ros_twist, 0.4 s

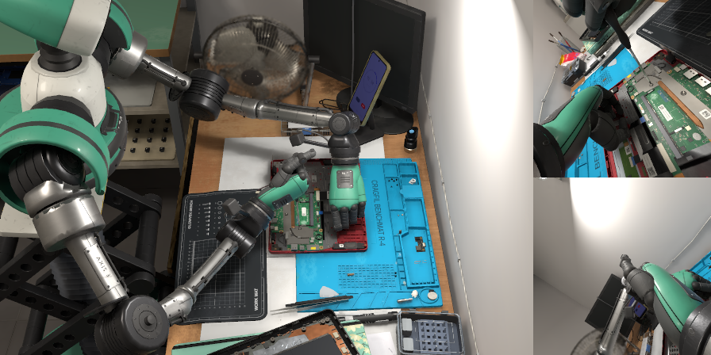R 461 15 221, 12 92 38, 97 -19 15, 0, tips 54 100 77, 23 46 56, 5 45 53, -12 42 46, -29 41 44. L 555 -10 10, 0 1 -100, 6 100 1, 1, tips 18 -35 106, 18 -59 108, 7 -43 74, -10 -40 65, -21 -39 59. Base. Camera 439 -1183 1246, -2 73 -68, 100 -3 -6

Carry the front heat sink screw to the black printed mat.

right_twist: {linear: {x: -0.004, y: 0.000, z: -0.001}, angular: {x: 0.00, y: -0.01, z: 0.10}}
right_gripper: {position: 0.000}
right_thumb: {thumb_x: 0.000, thumb_y: 0.000, thumb_z: 0.000}
right_index: {index_x: 0.000, index_y: 0.000, index_z: 0.000}
right_middle: {middle_x: 0.000, middle_y: 0.000, middle_z: 0.000}
right_ring: {ring_x: 0.000, ring_y: 0.000, ring_z: 0.000}
right_little: {little_x: 0.000, little_y: 0.000, little_z: 0.000}
left_twist: {linear: {x: 0.000, y: 0.000, z: 0.000}, angular: {x: 0.00, y: 0.00, z: 0.00}}
left_gripper: {position: 0.003}
left_thumb: {thumb_x: 0.000, thumb_y: 0.000, thumb_z: 0.000}
left_index: {index_x: 0.000, index_y: 0.000, index_z: 0.000}
left_middle: {middle_x: 0.000, middle_y: 0.000, middle_z: 0.000}
left_ring: {ring_x: 0.000, ring_y: 0.000, ring_z: 0.000}
left_little: {little_x: 0.000, little_y: 0.000, little_z: 0.000}
cmd_vel: {linear: {x: 0.000, y: 0.000}, angular: {z: 0.000}}
